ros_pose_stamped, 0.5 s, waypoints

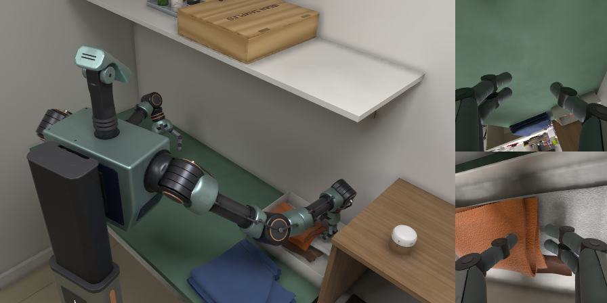R 541 -524 69, 12 24 -96, -31 -92 -26, 35, tips 0 -27 146, 12 25 147, -12 25 147. L 584 186 122, -11 -50 -86, 73 -62 27, 51, tips 0 34 145, 12 -33 147, -12 -34 147. Base. Camera -666 -780 1243, 71 39 -58, 51 -86 4
right_pose: {position: {x: 0.5409, y: -0.5244, z: 0.0692}, orientation: {x: -0.978, y: 0.162, z: -0.039, w: 0.128}}
right_gripper: {position: 0.0348}
right_thumb: {thumb_x: 0.0000, thumb_y: -0.0268, thumb_z: 0.1457}
right_index: {index_x: 0.0115, index_y: 0.0252, index_z: 0.1465}
right_middle: {middle_x: -0.0115, middle_y: 0.0250, middle_z: 0.1465}
left_pose: {position: {x: 0.5842, y: 0.1862, z: 0.1223}, orientation: {x: 0.888, y: 0.375, z: -0.152, w: 0.219}}
left_gripper: {position: 0.0507}
left_thumb: {thumb_x: 0.0000, thumb_y: 0.0343, thumb_z: 0.1451}
left_index: {index_x: 0.0115, index_y: -0.0334, index_z: 0.1466}
left_middle: {middle_x: -0.0115, middle_y: -0.0335, middle_z: 0.1467}
base: {forward: 0.0000, left: 0.0000, turn_left: 0.000}

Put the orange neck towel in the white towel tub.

right_pose: {position: {x: 0.5430, y: -0.5190, z: 0.1002}, orientation: {x: -0.980, y: 0.164, z: -0.055, w: 0.097}}
right_gripper: {position: 0.0347}
right_thumb: {thumb_x: 0.0000, thumb_y: -0.0265, thumb_z: 0.1457}
right_index: {index_x: 0.0115, index_y: 0.0252, index_z: 0.1469}
right_middle: {middle_x: -0.0115, middle_y: 0.0252, middle_z: 0.1465}
left_gripper: {position: 0.0511}
left_thumb: {thumb_x: 0.0000, thumb_y: 0.0344, thumb_z: 0.1451}
left_index: {index_x: 0.0115, index_y: -0.0333, index_z: 0.1466}
left_middle: {middle_x: -0.0115, middle_y: -0.0336, middle_z: 0.1467}
base: {forward: 0.0000, left: -0.0001, turn_left: 0.000}
